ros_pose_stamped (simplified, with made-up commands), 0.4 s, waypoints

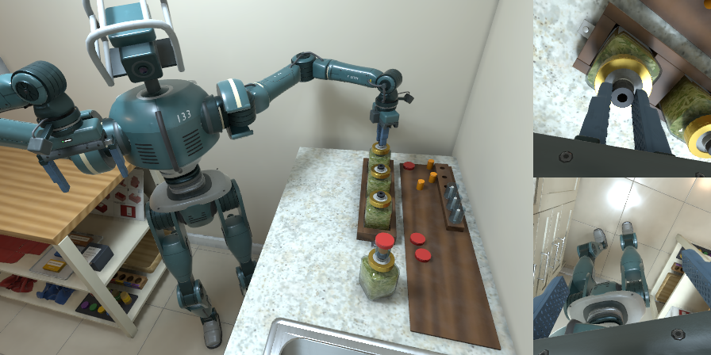R 321 -147 396, 0 0 -100, 0 -100 0, 110. L 140 685 158, 0 0 -100, 98 -20 0, 21. Base. Camera 937 93 761, -77 16 -61, 29 95 -11
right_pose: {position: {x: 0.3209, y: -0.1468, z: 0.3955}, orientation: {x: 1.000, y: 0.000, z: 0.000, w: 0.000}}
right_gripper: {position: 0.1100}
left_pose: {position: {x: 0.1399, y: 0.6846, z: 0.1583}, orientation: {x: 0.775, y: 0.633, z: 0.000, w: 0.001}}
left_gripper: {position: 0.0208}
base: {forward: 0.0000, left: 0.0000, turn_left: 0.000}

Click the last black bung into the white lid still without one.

right_pose: {position: {x: 0.3206, y: -0.1469, z: 0.3956}, orientation: {x: 1.000, y: 0.000, z: 0.000, w: 0.000}}
left_pose: {position: {x: 0.1420, y: 0.6859, z: 0.1582}, orientation: {x: 0.774, y: 0.633, z: -0.001, w: 0.000}}
left_gripper: {position: 0.0095}
base: {forward: -0.0005, left: -0.0008, turn_left: 0.000}
